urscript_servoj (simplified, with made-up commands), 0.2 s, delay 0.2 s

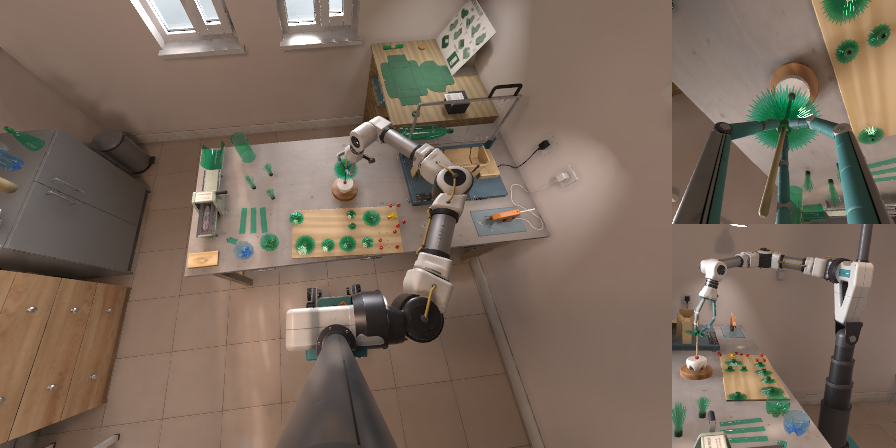R joints 97 31 -107 68 -82 62 94, 711 -105 223, 25 14 -96, -53 85 -1, 18, tips 0 -14 200, 12 8 199, -15 8 199. Torso joints 414. Base. Camera 44 -11 1154, 37 -2 -93, -7 -100 0
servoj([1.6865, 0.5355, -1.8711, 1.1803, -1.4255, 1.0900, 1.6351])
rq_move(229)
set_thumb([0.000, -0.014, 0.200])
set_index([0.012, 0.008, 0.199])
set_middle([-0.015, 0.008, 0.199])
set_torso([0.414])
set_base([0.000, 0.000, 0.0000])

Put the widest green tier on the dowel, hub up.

servoj([1.6236, 0.5153, -1.8833, 1.1444, -1.4449, 1.0445, 1.6253])
rq_move(251)
set_thumb([0.000, -0.008, 0.198])
set_index([0.009, 0.006, 0.198])
set_middle([-0.007, 0.005, 0.197])
set_base([0.000, 0.000, 0.0001])
